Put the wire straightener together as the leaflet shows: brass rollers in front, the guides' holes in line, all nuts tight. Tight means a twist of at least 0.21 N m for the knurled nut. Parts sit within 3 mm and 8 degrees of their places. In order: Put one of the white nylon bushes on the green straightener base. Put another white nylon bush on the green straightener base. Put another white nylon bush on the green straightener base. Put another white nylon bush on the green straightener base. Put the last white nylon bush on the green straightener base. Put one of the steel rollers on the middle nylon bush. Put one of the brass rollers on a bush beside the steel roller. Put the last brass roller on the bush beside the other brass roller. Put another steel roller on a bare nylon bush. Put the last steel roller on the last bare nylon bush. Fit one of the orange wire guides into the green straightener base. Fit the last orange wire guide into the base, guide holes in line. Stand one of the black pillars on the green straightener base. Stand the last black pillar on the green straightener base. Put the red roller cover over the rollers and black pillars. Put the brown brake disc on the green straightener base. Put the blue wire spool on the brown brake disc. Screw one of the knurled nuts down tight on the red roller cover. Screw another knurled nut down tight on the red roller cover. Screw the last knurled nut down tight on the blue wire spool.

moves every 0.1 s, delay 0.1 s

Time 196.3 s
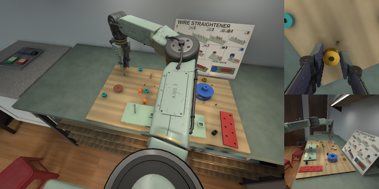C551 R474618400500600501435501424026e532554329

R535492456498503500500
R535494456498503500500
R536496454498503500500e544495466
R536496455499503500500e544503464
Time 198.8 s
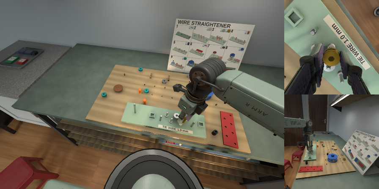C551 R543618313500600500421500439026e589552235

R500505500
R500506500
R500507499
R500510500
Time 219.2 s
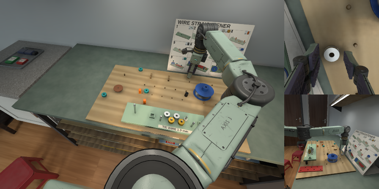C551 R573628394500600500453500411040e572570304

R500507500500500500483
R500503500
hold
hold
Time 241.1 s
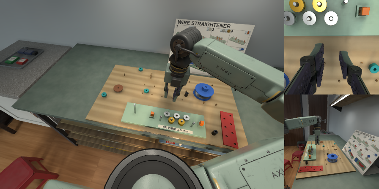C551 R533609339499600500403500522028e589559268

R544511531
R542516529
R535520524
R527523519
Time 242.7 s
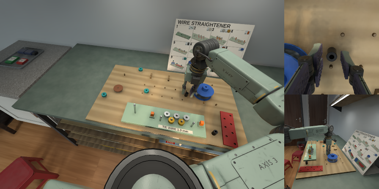C551 R560628357500600500402500521030e589569272

R500504500
hold
hold
R500500500
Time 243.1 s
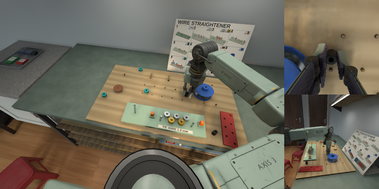C551 R560629357500600500402500521016e589570272

hold
R500500500500500500493
hold
hold
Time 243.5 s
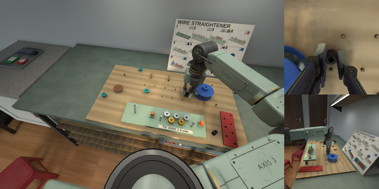C551 R560629357500600500402500521016e589570272

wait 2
R499491500
R498481498500501500500
R493472492500505500500e501490494
R485470485500510500500
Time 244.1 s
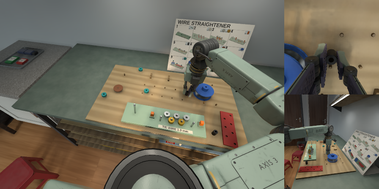C551 R559625357500600500402500522016e589568271

R477472477500514500500
R471477471500517500500
R467483466500519501500
R465488465499520501500
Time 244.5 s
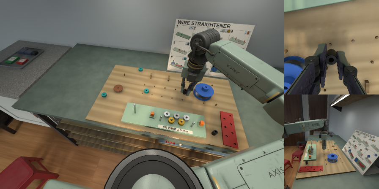C551 R550614348501600501408500540016e590562267

R464491465499521501500
R465494465499522501500
R465498464499521501500
R465501464499521501500
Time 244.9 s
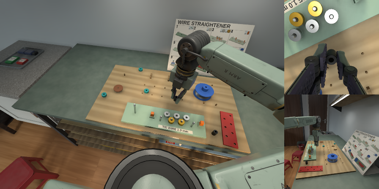C551 R536609333501600501425500566016e590556261

R468505469499520501500
R475508475499518501500
R484510484499515501500
R491510492500512501500
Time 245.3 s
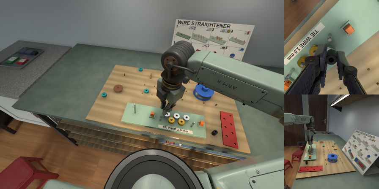C551 R522611320501600500447500585016e589551258

R496507497500508501500
hold
R500500500500500500500
R500500500
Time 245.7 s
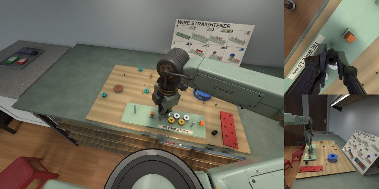C551 R520614317500600500457500590016e588550258

hold
R500502500
R500503500
R500504500e501505501
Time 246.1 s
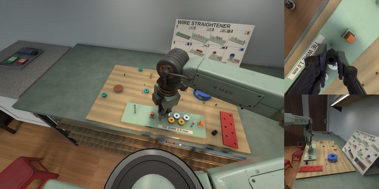C551 R520615317500600500457500590016e588550258

R500505500e501506502
R500508500
R500509500
R500509500
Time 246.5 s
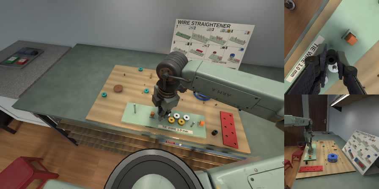C551 R520617317500600500457500590016e589552259

R500507500
hold
hold
hold
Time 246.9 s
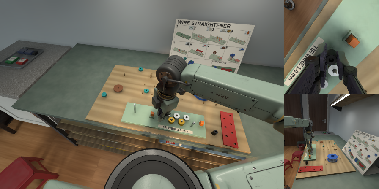C551 R520620317500600500457500590016e589553259

R500504500
R500508500
R500512500
R500514500
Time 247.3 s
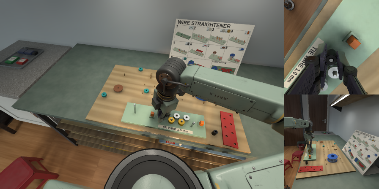C551 R520622317500600500457500590016e589553260

R500511500
R500506500
hold
hold
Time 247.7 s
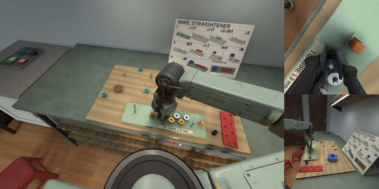C551 R520626317500600500457500590016e590555260

R500501500500500500510
R500501500500500500507
hold
hold
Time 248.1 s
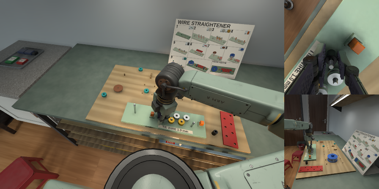C551 R520626317500600500457500590022e590555260

hold
hold
R500490500
R501480500
R505470499
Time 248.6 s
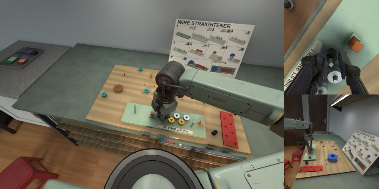C551 R520623317500600500457500590023e589554260

R511466497
R525469494e502497469
R539477490500501500503e503506458
R546487488
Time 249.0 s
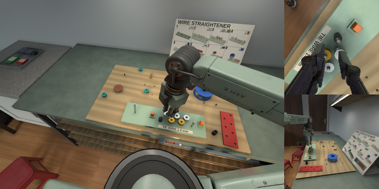C551 R528610316500600501457499590023e589550252

R549493488499500500505
R549498488499500500500
R550501488
R550505487500501499500
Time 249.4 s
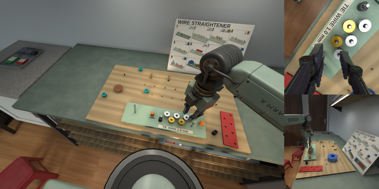C551 R548607310499600500458499591028e590556232

R549508488
R548513488500501499500
R544518489500501499503e496519478
R536522491
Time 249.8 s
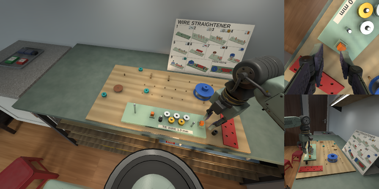C551 R566610306499600501458499591028e588562219

R527524493499501499500
R515522497
R506516499500501499500
R502509500
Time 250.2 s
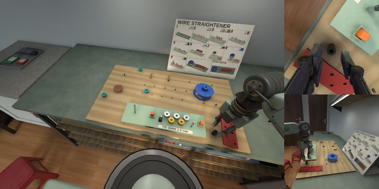C551 R578621303500600500460500591031e587569214

hold
hold
hold
R500503500
R500508500
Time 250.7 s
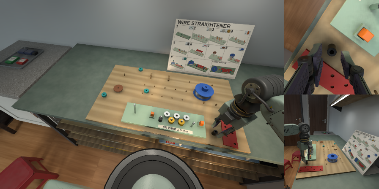C551 R578622303500600500460500592031e587570213

R500513500
R500515501
R500512501
R499508500500500500479
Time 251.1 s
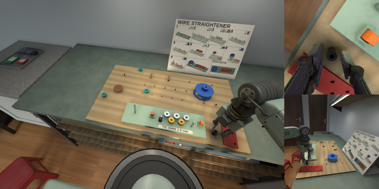C551 R579628303500600500460500592031e587572213

R500504500
R500502500
R500501500
hold
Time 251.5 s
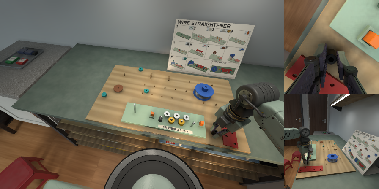C551 R578629303500600500460500592016e587573213

hold
R500493500500500501493
R499484500
R496476501500504500500
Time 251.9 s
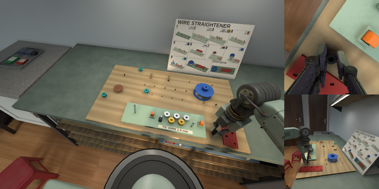C551 R578627303500600500460500592016e587573213

R492474502500509500500
R485474505500512500500
R479476506500514500500
R474480508500516500500
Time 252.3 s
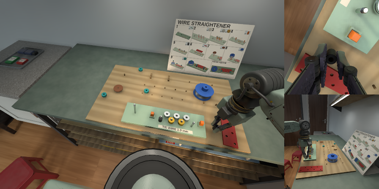C551 R575618304500600500470500595016e587567215

R472485509500517500500
R470491509500517501500e503488517
R470496509500517501500e503490518
R474501507500516501500e502492515
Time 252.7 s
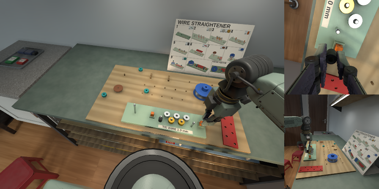C551 R561611308500600500498500600016e588559221

R482505505500515500500
R489508503500513500500
R496508502500510500500
R499505501500506501500
